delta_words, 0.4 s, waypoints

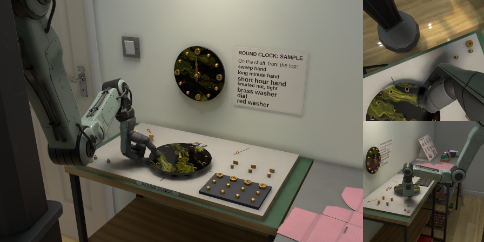R -110 617 1199, 81 58 1, -58 81 -1, 1, tips 21 43 148, 21 73 151, 8 54 77, -14 51 68. Base. Camera 1517, -1 38 93, 100 2 0

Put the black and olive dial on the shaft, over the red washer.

R left 9 up 1 near 1 tipaway 0 open 7t500494500i499505499m500499503r500499503 B500500499
